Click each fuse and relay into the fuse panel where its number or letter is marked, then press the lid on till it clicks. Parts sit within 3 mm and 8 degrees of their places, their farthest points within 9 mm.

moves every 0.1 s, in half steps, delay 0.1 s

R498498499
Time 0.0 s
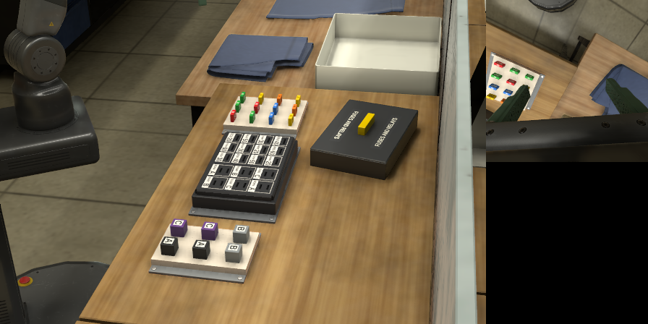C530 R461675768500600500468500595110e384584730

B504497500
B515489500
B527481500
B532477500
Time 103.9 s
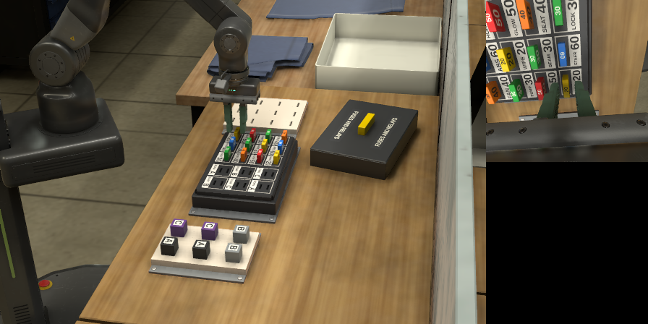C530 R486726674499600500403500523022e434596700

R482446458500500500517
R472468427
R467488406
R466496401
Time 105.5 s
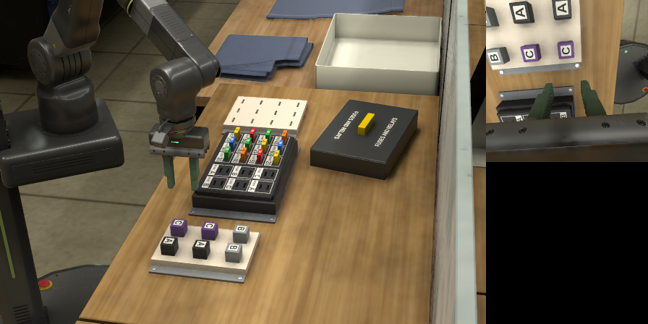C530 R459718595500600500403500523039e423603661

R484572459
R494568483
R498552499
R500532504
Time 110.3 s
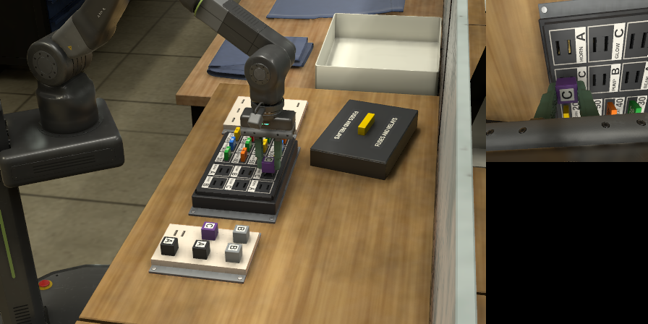C530 R504727630499600500403500523027e447611676

R499520502
R499522502
R499526502
R499530502
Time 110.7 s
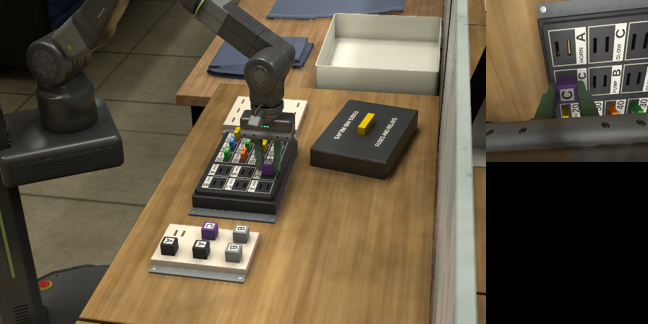C530 R504728630500600499403500523027e448612676

R499534502
R499538502
hold
hold
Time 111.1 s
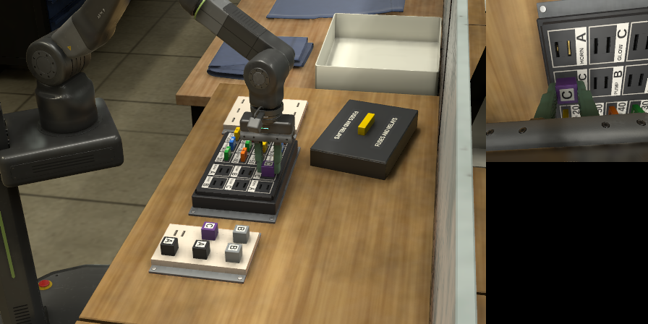C530 R504729630500600499403500523027e448613676

R499514502
R499498502
R499494502
hold
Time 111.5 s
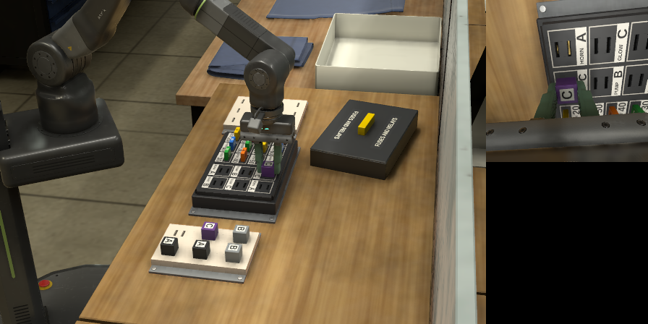C530 R504729630500600500403500523027e448612676

hold
R499494502500500500512
hold
hold
hold
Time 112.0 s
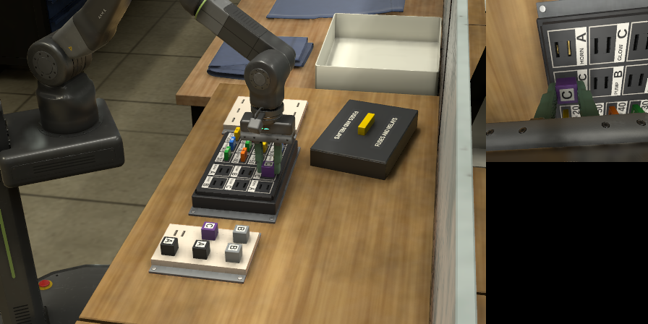C530 R504729630500600500403500523028e448612676

hold
hold
R497492501
R497478501
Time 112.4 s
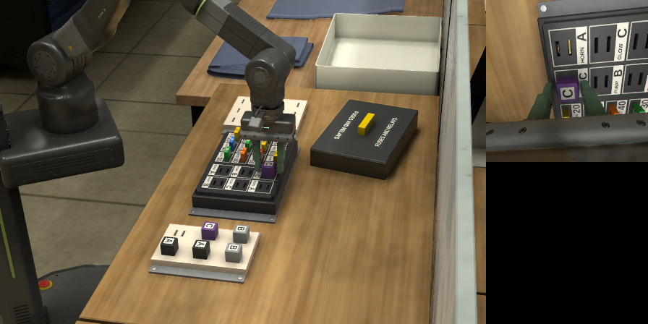C530 R504728630500600500403500523039e448612676

R490464492
R482456479
R469460458
R454478438
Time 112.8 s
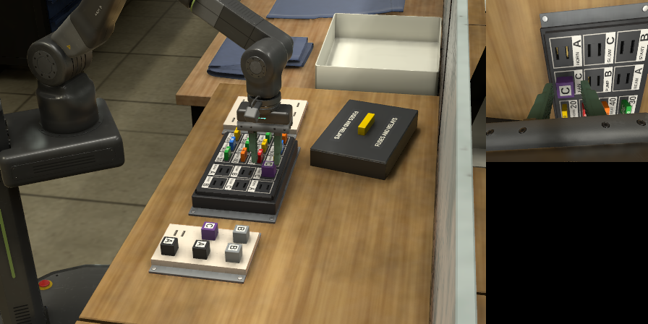C530 R502720626500600500403500523039e444609676

R444492423
R442498420
R443500421
R446500420
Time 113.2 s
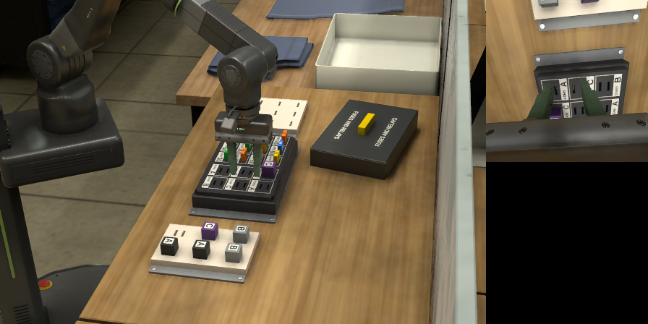C530 R492719612500600500403500523039e439609668

R445506422
R445514422
R448528428
R455548436
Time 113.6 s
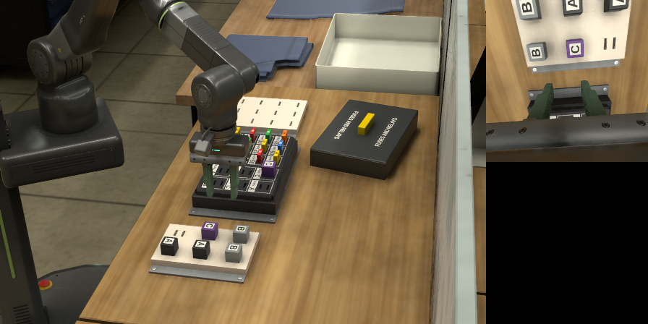C530 R478721591500600500403500523039e435612658

R468560455
R484558480
R495546497
R499530502
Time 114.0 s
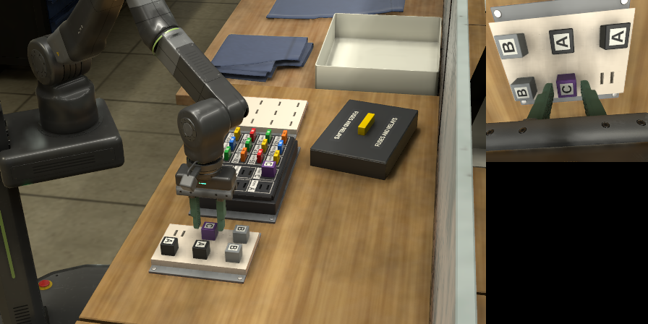C530 R473734583500600500403500523039e435619649

R499514502
R499504502
hold
hold
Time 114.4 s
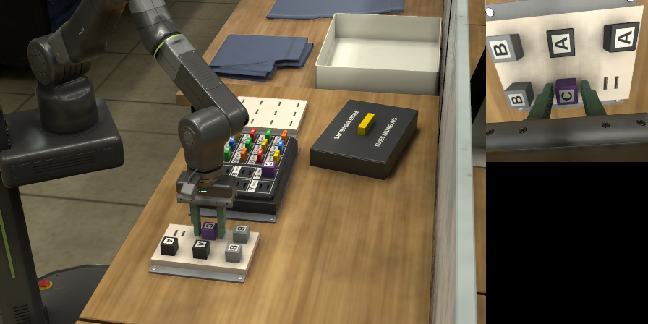C530 R473737583500600500403500523039e436621647

hold
R499498502500500500461
hold
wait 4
R499490502
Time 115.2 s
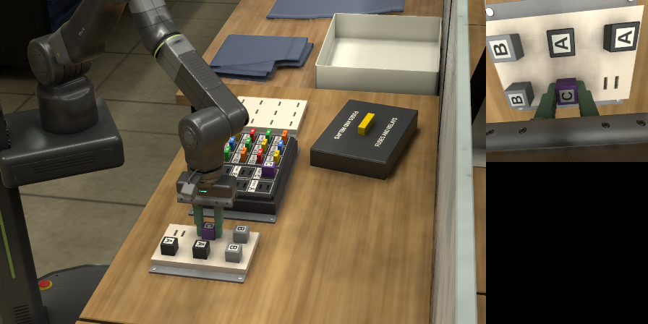C530 R473737583500600500403500523027e437621647

R499478502
R501460507
R505444519
R516440541
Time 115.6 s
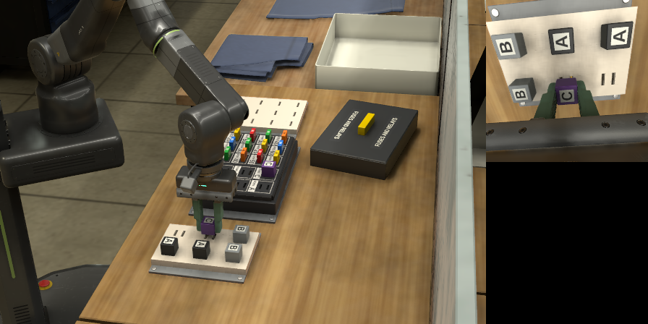C530 R473733584500600500403500523027e435619649

R528448566
R534464583
R537478591
R538490592
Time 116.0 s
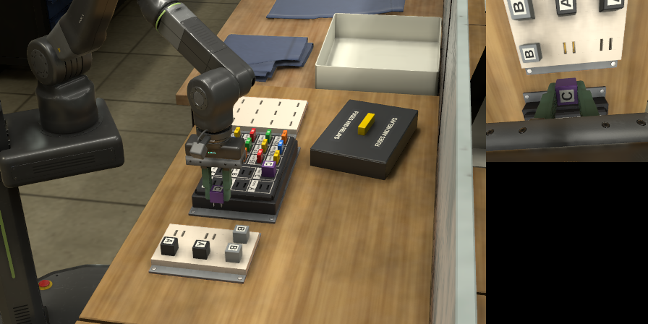C530 R478722594500600499403500523027e434610660

R538498592
R532508579
R522518556501500498500
R511522529
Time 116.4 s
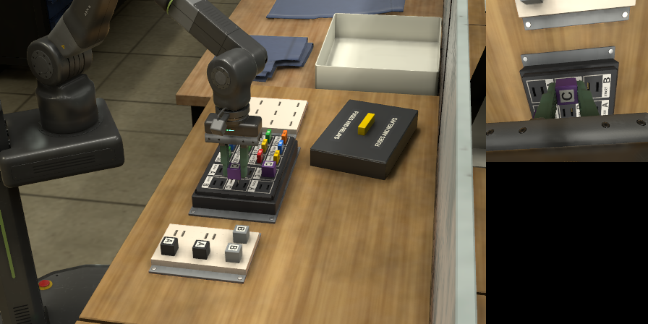C530 R486721614499600499403500523027e437606670

R503518511
R501510503
hold
R497500501
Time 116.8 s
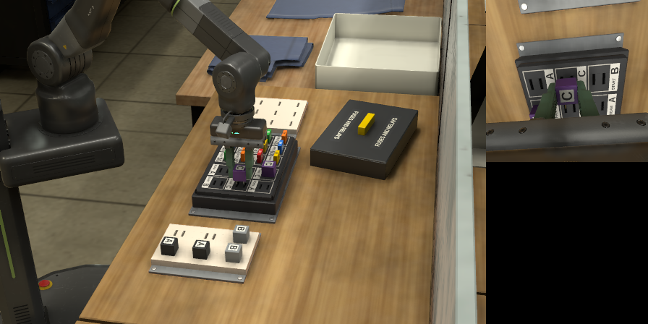C530 R489726620500600500403500523027e439607671

hold
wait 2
R499506502
R498514504
R498518504
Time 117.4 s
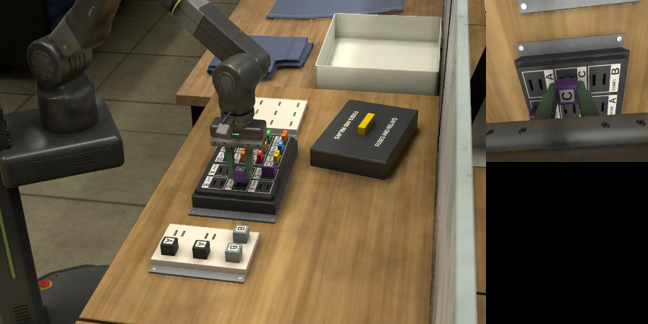C530 R489727620500600500403500523027e439608671

R499518502
R499522502
R499522502
R499526502
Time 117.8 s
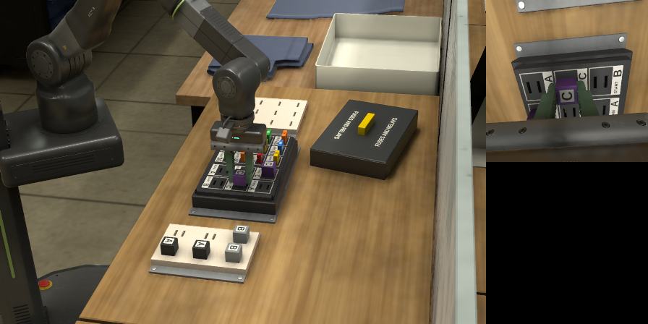C530 R489728620500600500403500523027e441609670

R499530502
R499534502
R499538502
R499540502
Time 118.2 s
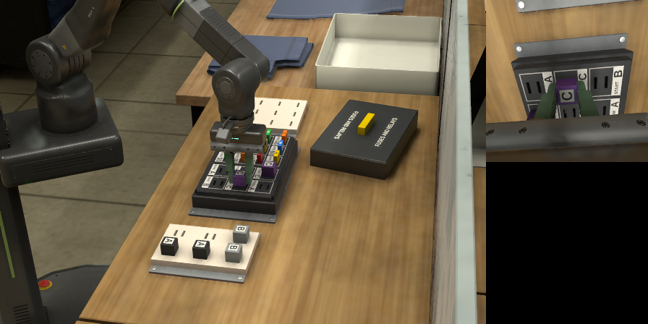C530 R489729620501600499403501523027e441609670

hold
R499516502
R499500502
R499496502
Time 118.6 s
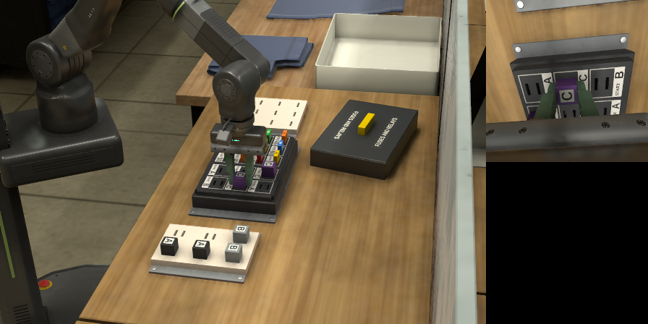C530 R489730620500600500403501523027e441609670

hold
hold
R499496502500500500512
hold
hold
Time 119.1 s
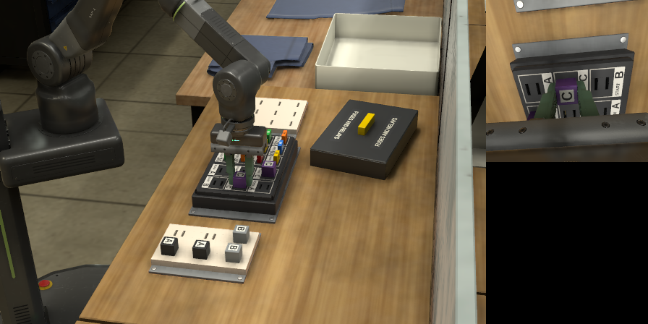C530 R489730620500600500403500523027e441609670

hold
R497490501
R497476501
R497462489
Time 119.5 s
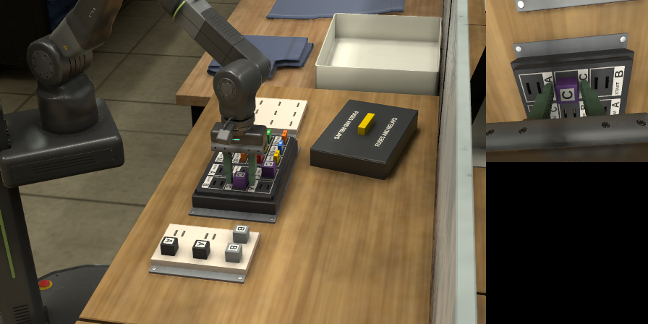C530 R489729620500600500403500523039e440609670

R497452464
R496460436
R498478412
R500496397
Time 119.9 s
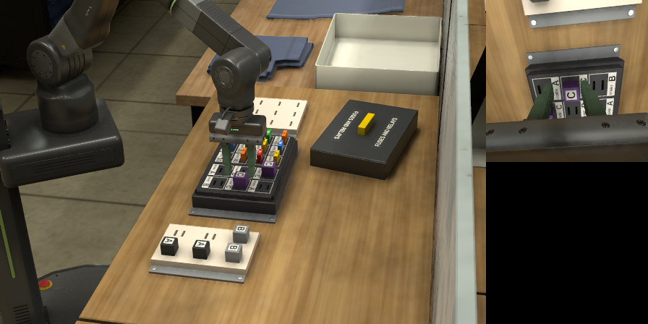C530 R489721614500600500403500523039e438608668

R497506393
R498524401
R499546410
R499560436
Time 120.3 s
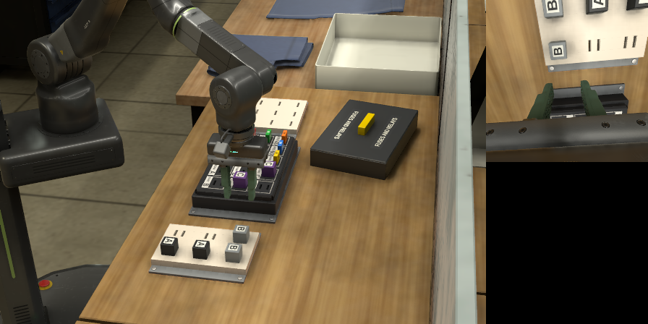C530 R489721591500600500403500523039e440618654

R499562470
R498550495
R497532501
R499516502
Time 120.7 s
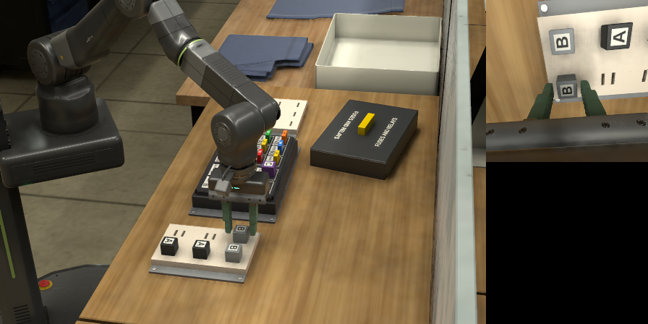C530 R489734580500600500403500523039e444629646

R499506502
hold
hold
R497498501500500500461
hold
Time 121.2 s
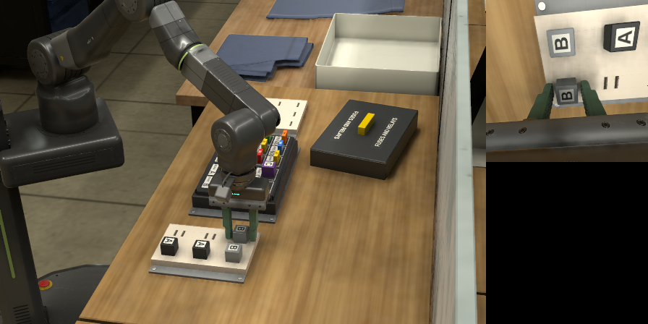C530 R489737580500600500403500523039e444630646

hold
hold
R499496502
R499484502
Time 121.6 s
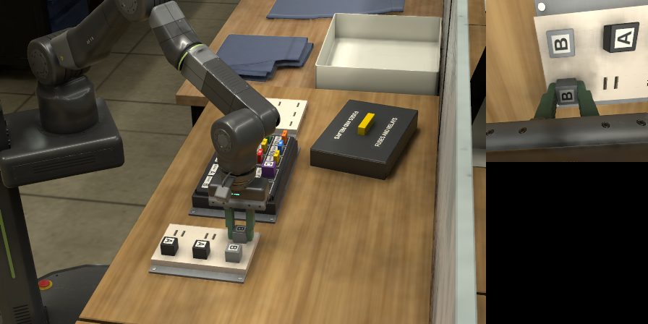C530 R488737580500600500403500523027e444630646

R500466504
R498446515
R500432532
R500434562
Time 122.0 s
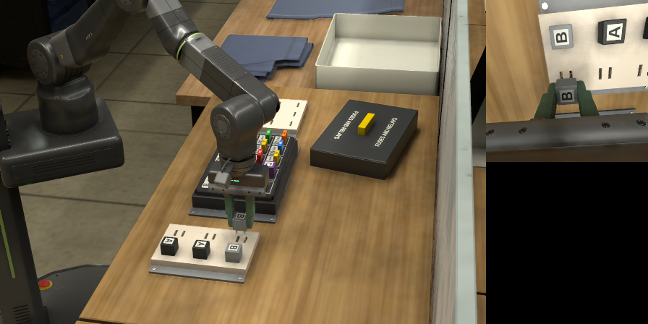C530 R489728582500600500403500523027e443626648

R504446589
R505464603
R505478608
R505488608
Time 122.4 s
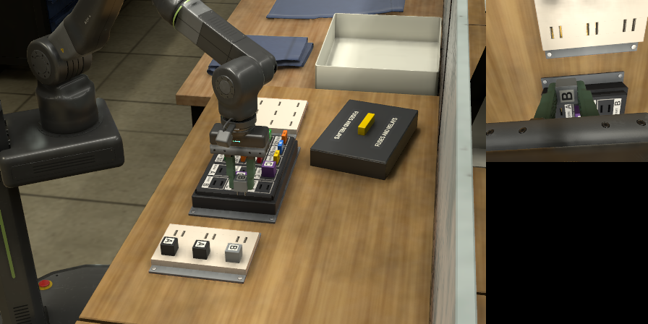C530 R490718601500600500403500523027e439613661

R505494610
R505504610
R505512603
R502526572
